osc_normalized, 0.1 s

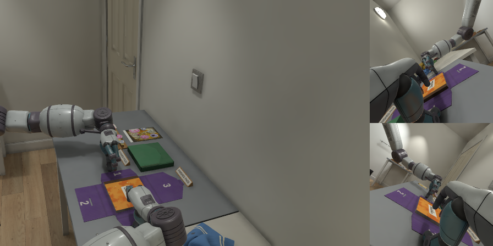R 731 -128 34, 1 57 -82, 0 82 57, 40, tips 22 17 145, 22 100 146, 8 54 93. L 734 139 33, 1 -57 -82, 1 82 -57, 38, tips 22 -18 145, 22 -99 146, 8 -54 93. Base. Camera 462 -886 713, 45 80 -40, 89 -45 9

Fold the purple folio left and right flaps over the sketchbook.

[0.000, 0.000, 0.000, 0.000, 0.000, 0.000, 0.30, -0.001, -0.006, 0.003, 0.000, 0.000, 0.000, 0.000, 0.000, 0.000, 0.000, 0.000, 0.000, 0.000, 0.000, 0.000, 0.28, -0.006, 0.006, 0.000, 0.000, 0.000, 0.000, 0.000, 0.000, 0.000, 0.000, 0.000, 0.000]
